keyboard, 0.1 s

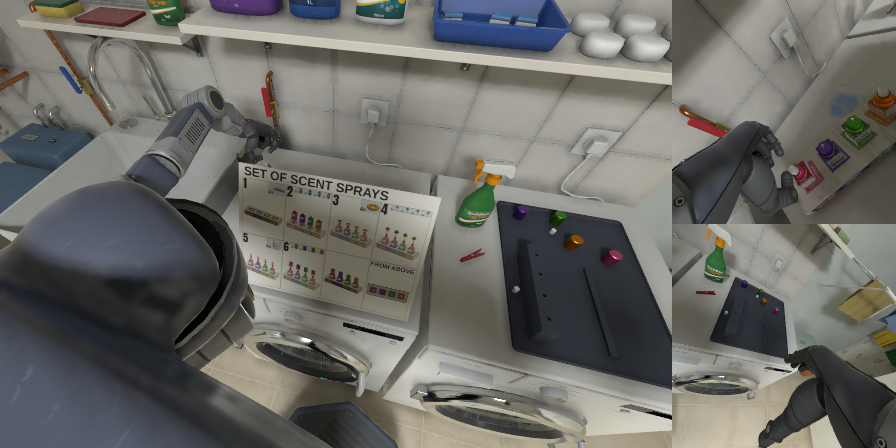R 462 419 -49, 0 100 0, 63 0 78, 96, tips 15 -12 123, 21 106 124, 4 106 125, -13 107 122, -28 104 102. L -203 547 673, 0 100 0, -61 0 -79, 13, tips 17 -27 106, 18 -66 107, 7 -44 68, -10 -43 60, -22 -40 55. Base. Head 39 52. Camera 674, 0 79 62, 100 0 0

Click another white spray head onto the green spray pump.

L> d6 r20 s7 middle 0 0 2 ring 0 -1 2
